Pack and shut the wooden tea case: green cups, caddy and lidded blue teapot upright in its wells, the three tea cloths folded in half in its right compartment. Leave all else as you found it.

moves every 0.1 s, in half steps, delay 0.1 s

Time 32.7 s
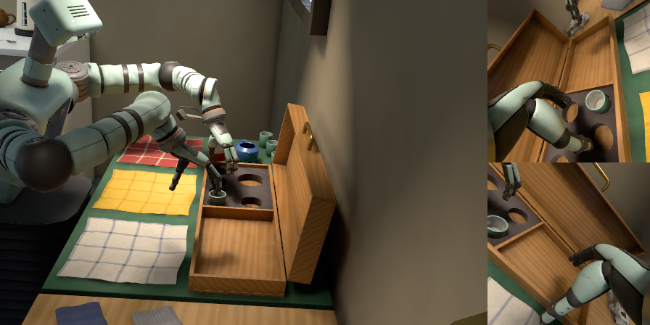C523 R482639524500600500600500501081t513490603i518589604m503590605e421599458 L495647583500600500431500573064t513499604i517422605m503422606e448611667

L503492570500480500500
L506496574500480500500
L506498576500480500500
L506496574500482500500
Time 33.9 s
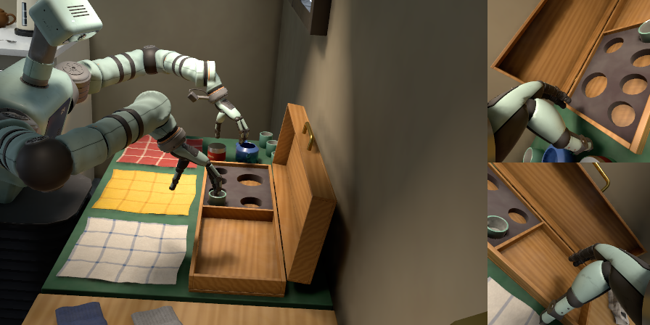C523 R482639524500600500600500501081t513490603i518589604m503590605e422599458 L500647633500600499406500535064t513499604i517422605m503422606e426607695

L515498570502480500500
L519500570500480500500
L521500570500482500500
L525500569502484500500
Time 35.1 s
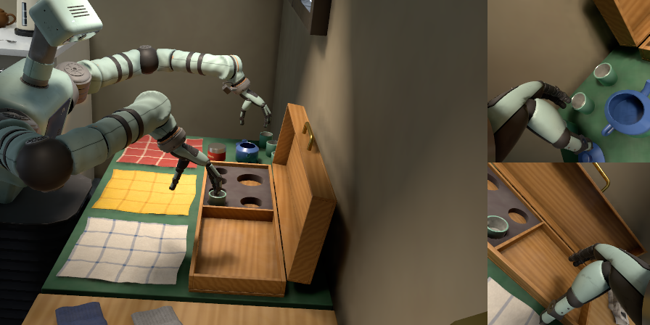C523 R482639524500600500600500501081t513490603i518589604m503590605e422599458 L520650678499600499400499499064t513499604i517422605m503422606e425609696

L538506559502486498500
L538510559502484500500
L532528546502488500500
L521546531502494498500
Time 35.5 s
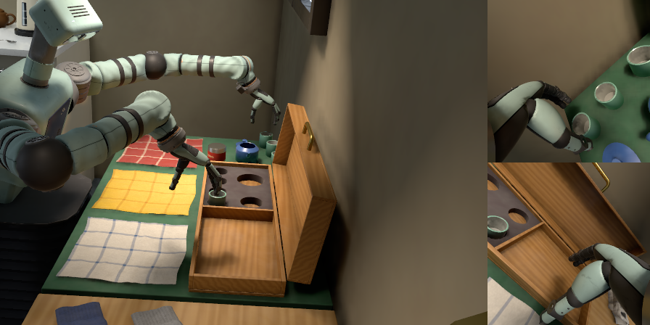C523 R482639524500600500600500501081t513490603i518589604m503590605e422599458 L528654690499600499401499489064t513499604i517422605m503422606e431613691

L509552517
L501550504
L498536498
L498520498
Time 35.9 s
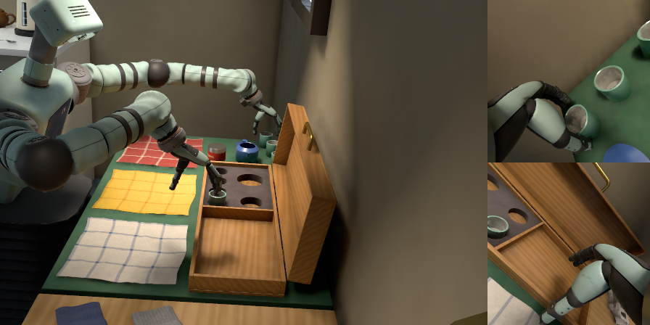C523 R482639524500600500600500501081t513490603i518589604m503590605e421599458 L530665692500600500401500488064t513499604i517422605m503422606e433619690

hold
hold
L496496499
hold
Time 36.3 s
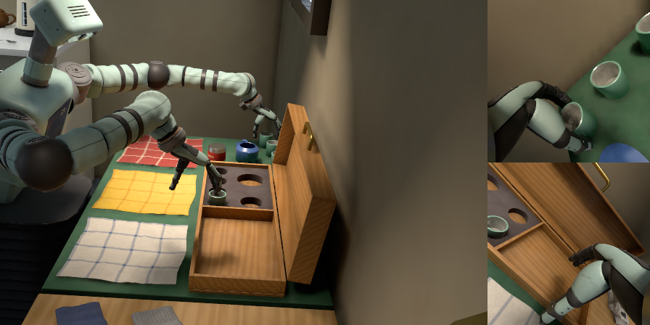C523 R482639524500600500600500501081t513490603i518589604m503590605e421599458 L530667692500600500401500488064t513499604i517422605m503422606e433619690

hold
hold
L498496498
Lt500497500i500503500m500502500
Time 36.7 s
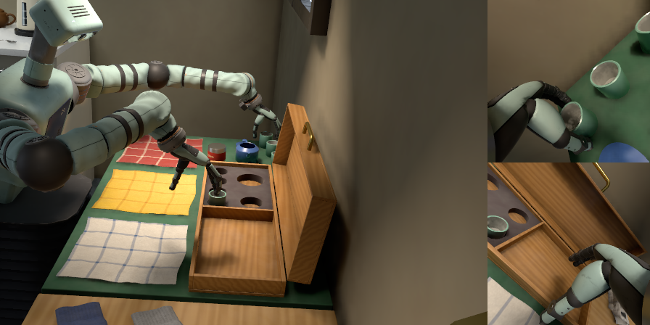C523 R482639524500600500600500501081t513490603i518589604m503590605e422599458 L530667692500600500401500488064t513499604i517422605m503422606e433619690

Lt500495500i500505500m500504500
Lt500495500m500504500
Lt500495500i500505500m500505500
Lt500495500i500505500m500505500
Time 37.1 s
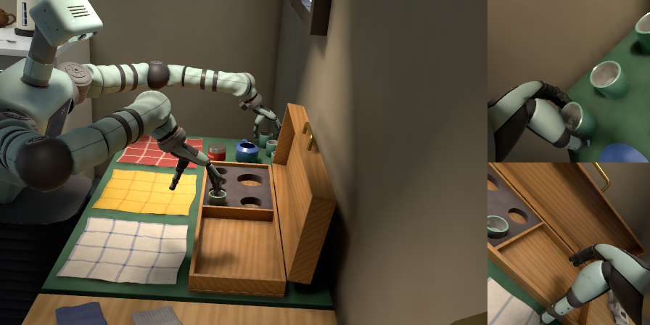C523 R482639524500600500600500501081t513490603i518589604m503590605e422599458 L530667692500600500401500488055t513494604i517427605m503426606e433619690

Lt500495500i500505500m500505500
Lt500496500i500505500m500505500
Lt500496500i500505500m500505500
Lt500496500i500505500m500506500
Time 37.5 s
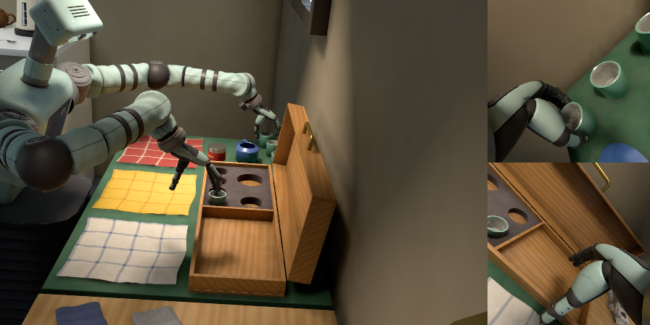C523 R482639524500600500600500501081t513490603i518589604m503590605e422599458 L530667692500600500401500488044t513489604i517433605m503432606e433619690

Lt500496500i500502500m500506499
Lt500501500i500499500m500506500
Lt500497500i500502500m500501500
Lt500492499i500506499m500502499
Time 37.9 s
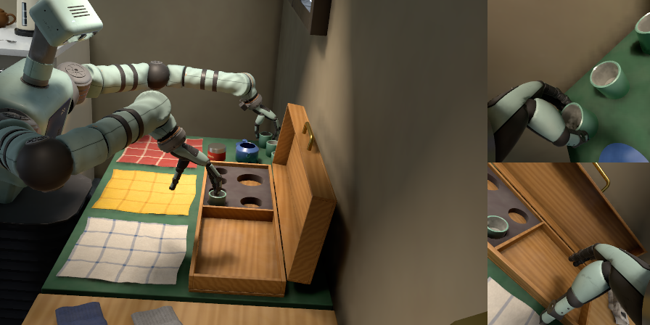C523 R482639524500600500600500501081t513490603i518589604m503590605e422599458 L530667692500600500401500488042t513490605i517434605m503436606e433619690

Lt501485498i500509499m501503499
Lt501485498m501504499
Lt501485498i500509499m500506499
Li500510499
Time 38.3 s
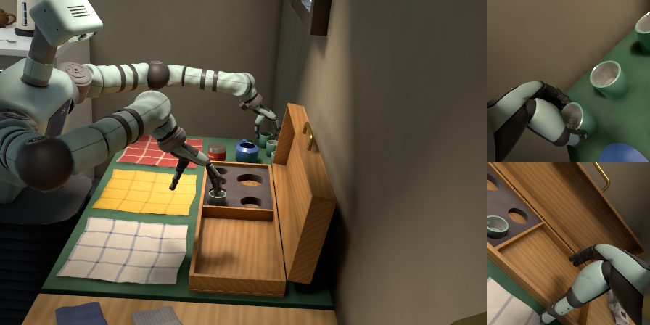C523 R482639524500600500600500501081t513490603i518589604m503590605e422599458 L530667692500600500401500488039t513487604i518435605m504436606e433619690

hold
hold
hold
hold
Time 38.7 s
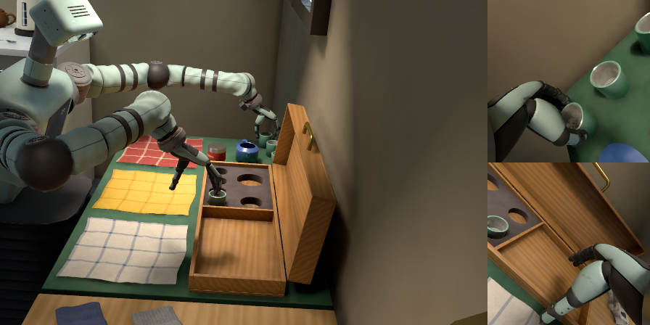C523 R482639524500600500600500501081t513490603i518589604m503590605e422599458 L530667692500600500401500488039t513488605i518436606m503436606e433619690

hold
L495496497
L495496495
hold
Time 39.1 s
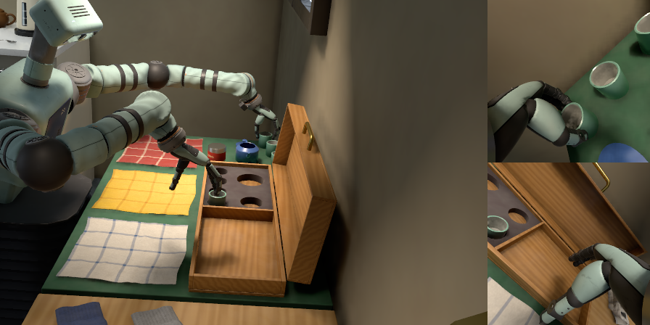C523 R482639524500600500600500501081t513490603i518589604m503590605e422599458 L530667692500600500401500488039t513488605i518436606m503436606e432619690

hold
hold
L498488498
L498476498
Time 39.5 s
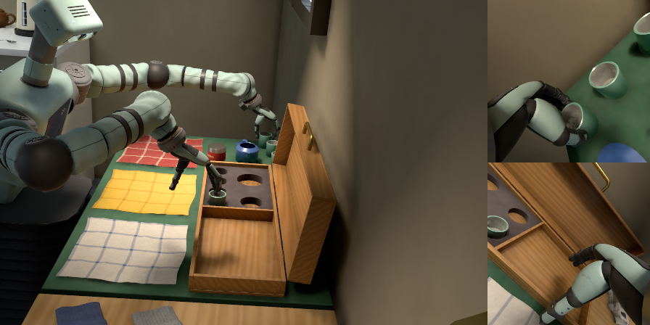C523 R482639524500600500600500501081t513490603i518589604m503590605e422599458 L530666692500600500401500488039t513488605i518435606m503436606e433619690

L496458499
L496444499
L493432495
L492426489
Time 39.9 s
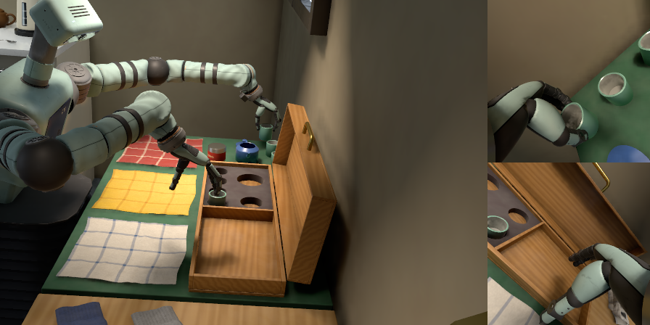C523 R482639524500600500600500501081t513490603i518589604m503590605e421599458 L530655691500600500401500488039t513488605i518436606m503436606e432614690

L484432476500504500500
L473448460500512500500e487474510
L465468447500518500500e480480515
L460484438500520500500
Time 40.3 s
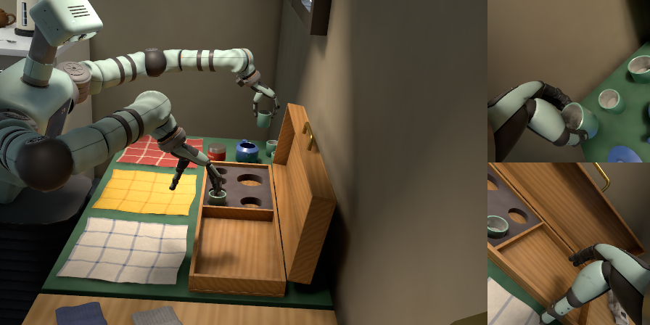C523 R482639524500600500600500501081t513490603i518589604m503590605e421599458 L525644683500600500400501496039t513488605i518436606m503436606e428608694

L457494434498520500500
L457498432498520502500
L459498432500520502500
L461496431500520500500
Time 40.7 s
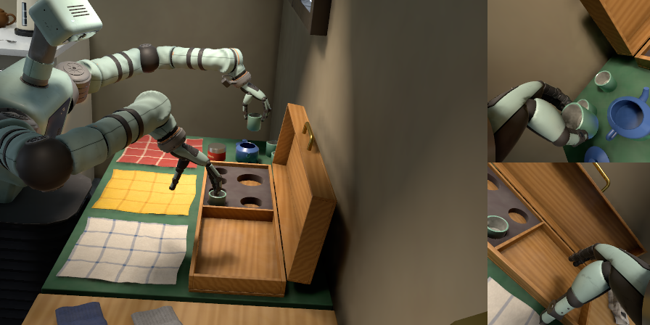C523 R482639524500600500600500501081t513490603i518589604m503590605e422599458 L516644669500600501401500511039t513488605i518436606m503436606e423607697

L463496431498520500500
L465498431498520502500
L466498428498520502500
L468496428498518500500
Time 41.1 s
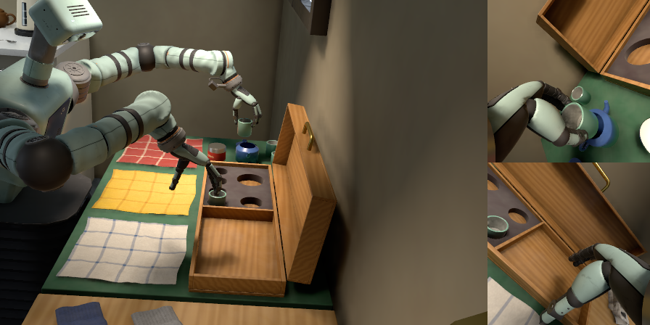C523 R482639524500600500600500501081t513490603i518589604m503590605e422599458 L509644653500600500403500526039t513488605i518436606m503436606e423607698

L470496428500520500500
L474496425500522500500
L476496425498522500500
L478498427498522500500
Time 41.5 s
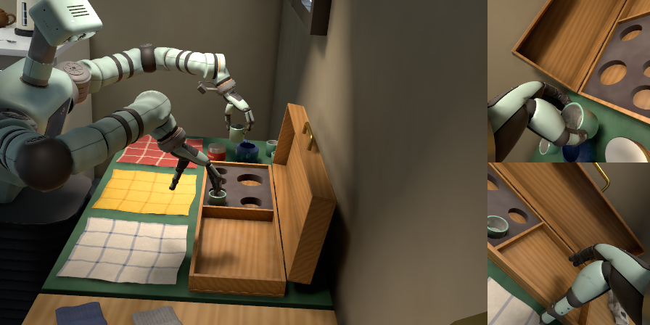C523 R482639524500600500600500501081t513490603i518589604m503590605e422599458 L503644637500600500409500541039t513488605i518436606m503436606e426607695

L480498426500522500500e528502475
L482496424500520500500
L484496424500520500500
L484498426500520500500
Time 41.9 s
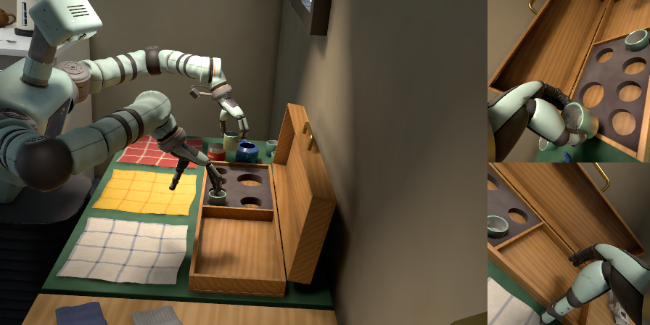C523 R482639524500600500600500501081t513490603i518589604m503590605e422599458 L500644620500600500417500555039t513488605i518436606m503436606e433608689

L484498426498520500500
L484496424498520500500
L484496426500520500500
L484498426500520500500
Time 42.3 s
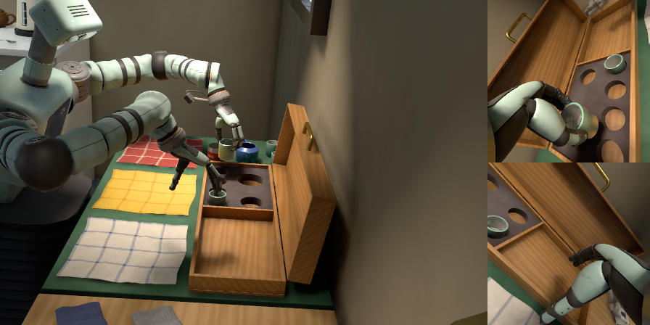C523 R482639524500600500600500501081t513490603i518589604m503590605e422599458 L497644603500600500426500567039t513488605i518436606m503436606e440609680

L484498426498520500500
L484500428498518500500
L486510435500516500500
L487522447500514498500
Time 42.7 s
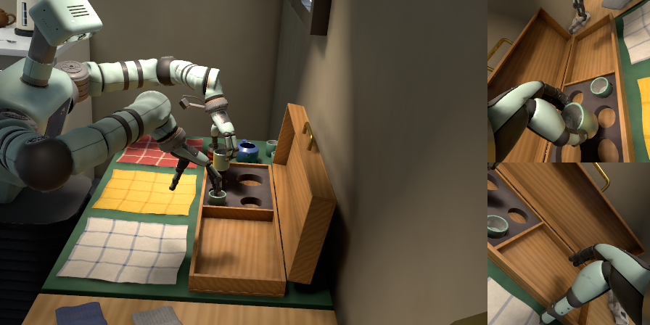C523 R482639524500600500600500501081t513490603i518589604m503590605e422599458 L494646587499600500436499577039t513488605i518436606m503436606e447611670

L491538469498510498500
L494546489
L498538500500500500500
L498522502
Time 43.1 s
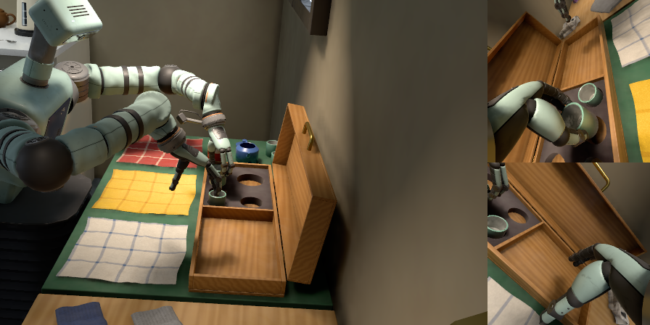C523 R482639524500600500600500501081t513490603i518589604m503590605e421599458 L493655582500600500440500580039t513488605i518436606m503436606e448617667

hold
L496498501
hold
hold
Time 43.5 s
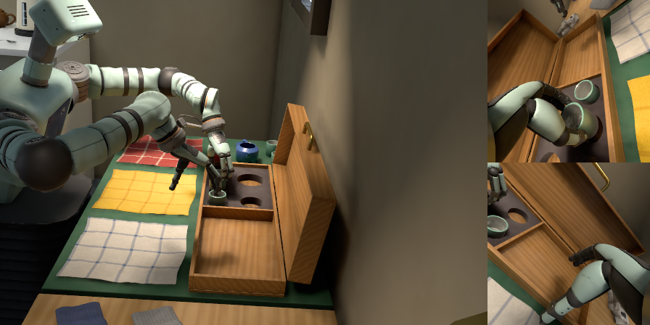C523 R482639524500600500600500501081t513490603i518589604m503590605e421599458 L493656582500600500440500580039t513488605i518436606m503436606e448618667

hold
hold
L498496502
L501496504
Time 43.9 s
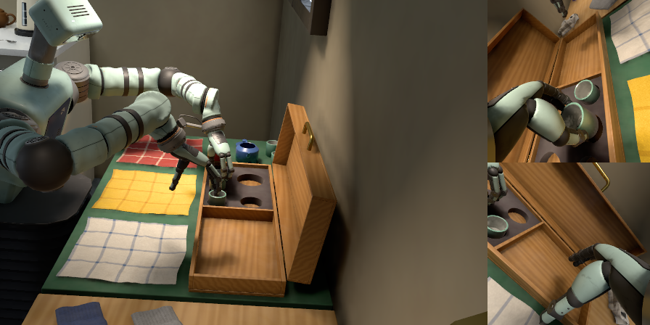C523 R482639524500600500600500501081t513490603i518589604m503590605e421599458 L493656582500600500440500580039t513488605i518436606m503436606e448618668

hold
hold
hold
L496498501
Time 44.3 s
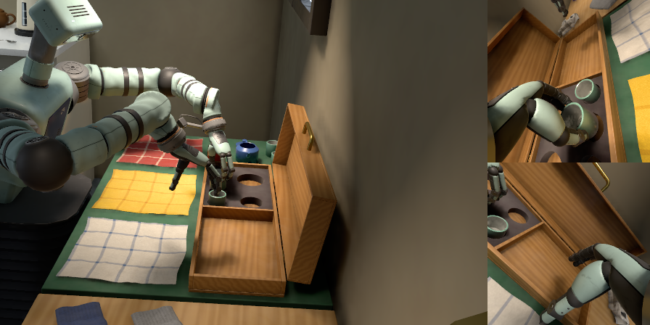C523 R482639524500600500600500501081t513490603i518589604m503590605e421599458 L494656583500600500440500580039t513488605i518436606m503436606e448618668

L498500500
L498504502
L498506502
L498506502
